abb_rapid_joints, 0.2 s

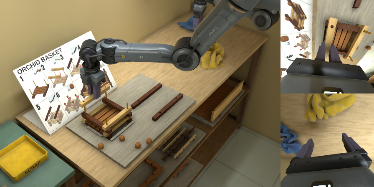R joints -11 -2 20 114 8 -103 -28, 335 -375 174, 0 0 -100, 0 100 0, 94. L joints 26 4 9 64 13 -90 52, 564 350 138, 0 0 -100, -96 26 0, 17. Torso joints 630. Base. Camera -20 1189 958, 32 -71 -63, -91 -41 0
T_ROB_R: MoveAbsJ [-11.4,-2.3,19.9,114.0,8.1,-102.7,-27.9], vmax, fine, tool0;
T_ROB_R: g_MoveTo 94.0;
T_ROB_L: MoveAbsJ [25.5,3.9,8.7,63.8,12.9,-89.8,52.2], vmax, fine, tool0;
T_ROB_L: g_MoveTo 16.9;
Set_torso [629.7];
Set_base [0.0,0.0,0.0];

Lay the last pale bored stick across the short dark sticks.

T_ROB_L: MoveAbsJ [25.8,3.7,9.1,61.8,12.8,-87.9,52.2], vmax, fine, tool0;
T_ROB_L: g_MoveTo 0.0;
Set_base [-0.1,0.0,0.0];
